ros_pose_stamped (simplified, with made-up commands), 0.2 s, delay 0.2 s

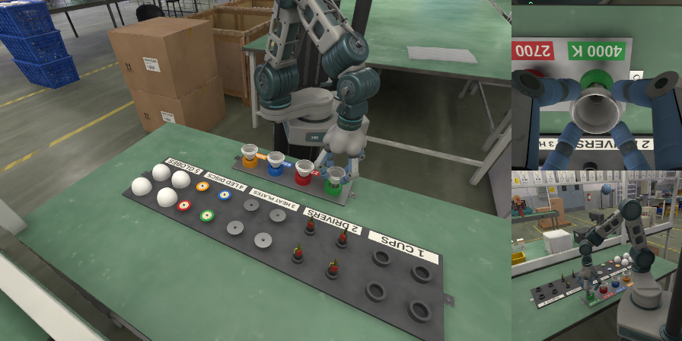R 385 -2 76, 0 0 -100, 97 23 0, 51, tips 0 -35 157, 33 0 157, 0 35 157, -36 0 157. Base. Camera 926 -264 575, -75 3 -66, 7 100 -3
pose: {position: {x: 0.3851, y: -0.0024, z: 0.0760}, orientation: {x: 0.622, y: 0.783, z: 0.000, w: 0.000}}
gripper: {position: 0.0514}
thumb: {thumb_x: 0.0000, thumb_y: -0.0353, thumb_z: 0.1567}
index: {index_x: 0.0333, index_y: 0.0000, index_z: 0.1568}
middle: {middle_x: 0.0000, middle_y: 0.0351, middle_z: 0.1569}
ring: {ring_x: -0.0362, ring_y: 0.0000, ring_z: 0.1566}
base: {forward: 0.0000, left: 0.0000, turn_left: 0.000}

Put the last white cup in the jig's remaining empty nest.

pose: {position: {x: 0.3852, y: -0.0020, z: 0.0665}, orientation: {x: 0.622, y: 0.783, z: 0.000, w: 0.000}}
gripper: {position: 0.0369}
thumb: {thumb_x: 0.0000, thumb_y: -0.0278, thumb_z: 0.1542}
index: {index_x: 0.0202, index_y: -0.0010, index_z: 0.1519}
middle: {middle_x: -0.0010, middle_y: 0.0211, middle_z: 0.1519}
ring: {ring_x: -0.0225, ring_y: -0.0010, ring_z: 0.1518}
